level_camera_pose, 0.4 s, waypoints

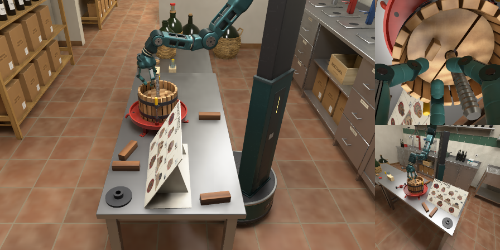R -183 735 1460, 10 99 -1, 99 -10 -1, 27, tips 0 -22 152, 19 11 152, -19 11 152. Base. Camera 982, 1 57 82, 100 -2 0
R454684615510599499599490499027t500500500i500500500m500500500 B500500500

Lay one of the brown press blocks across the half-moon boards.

R454679615510599499599490499027
